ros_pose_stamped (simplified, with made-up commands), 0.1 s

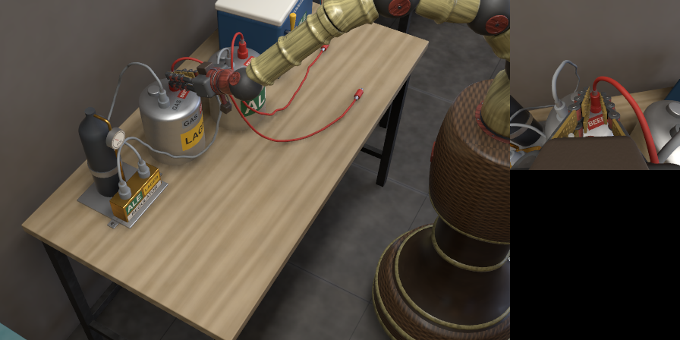R 922 130 251, 83 -35 -43, -39 -92 0, 19. Base. Camera 314 1349 1460, 19 -61 -77, -96 -29 -1
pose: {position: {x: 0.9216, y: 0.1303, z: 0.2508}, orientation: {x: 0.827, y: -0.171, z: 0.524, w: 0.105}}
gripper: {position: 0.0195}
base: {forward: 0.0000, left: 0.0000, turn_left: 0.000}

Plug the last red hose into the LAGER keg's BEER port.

pose: {position: {x: 0.9162, y: 0.1280, z: 0.2148}, orientation: {x: 0.845, y: -0.171, z: 0.495, w: 0.105}}
gripper: {position: 0.0000}
